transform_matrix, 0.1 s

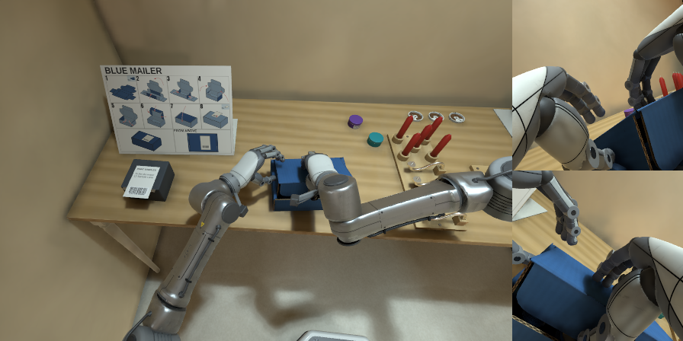R 582 201 107, 26 4 -97, 96 12 26, 67, tips 12 9 134, 25 92 135, 6 93 135, -12 91 132. L 609 296 110, 42 -63 -65, -70 23 -68, 44, tips 14 -21 134, 25 -81 135, 6 -81 136, -11 -82 132. Base. Camera 139 299 743, 58 7 -81, 10 -99 -1
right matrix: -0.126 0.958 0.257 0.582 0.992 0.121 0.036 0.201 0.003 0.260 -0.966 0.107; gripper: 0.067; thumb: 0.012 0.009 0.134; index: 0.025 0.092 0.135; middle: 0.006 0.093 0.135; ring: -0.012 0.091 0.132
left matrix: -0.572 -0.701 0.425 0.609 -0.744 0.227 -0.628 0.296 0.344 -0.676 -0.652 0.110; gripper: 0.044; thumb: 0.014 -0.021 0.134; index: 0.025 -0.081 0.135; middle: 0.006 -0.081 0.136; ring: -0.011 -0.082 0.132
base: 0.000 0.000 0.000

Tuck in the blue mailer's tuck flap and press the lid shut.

right matrix: -0.126 0.971 0.204 0.580 0.992 0.124 0.024 0.201 -0.002 0.205 -0.979 0.103; gripper: 0.053; thumb: 0.013 0.013 0.135; index: 0.025 0.092 0.136; middle: 0.007 0.090 0.136; ring: -0.012 0.093 0.132
left matrix: -0.570 -0.706 0.421 0.609 -0.744 0.227 -0.628 0.299 0.348 -0.671 -0.655 0.111; gripper: 0.061; thumb: 0.011 -0.003 0.134; middle: 0.006 -0.081 0.135; ring: -0.011 -0.083 0.132
